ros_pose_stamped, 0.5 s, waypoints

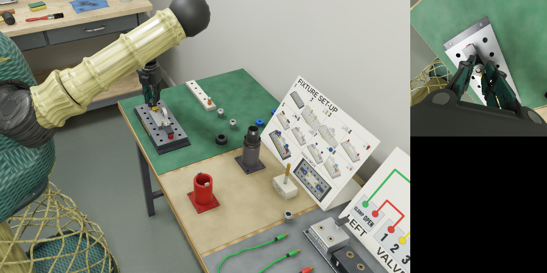R 637 -62 948, -1 0 -100, 38 -93 0, 23. Camera -216 -1115 1894, 57 50 -66, 66 -75 0
pose: {position: {x: 0.6367, y: -0.0617, z: 0.9480}, orientation: {x: 0.981, y: 0.191, z: -0.005, w: 0.001}}
gripper: {position: 0.0233}

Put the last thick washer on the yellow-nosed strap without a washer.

pose: {position: {x: 0.6370, y: -0.0618, z: 0.9343}, orientation: {x: 0.982, y: 0.191, z: -0.004, w: 0.004}}
gripper: {position: 0.0344}
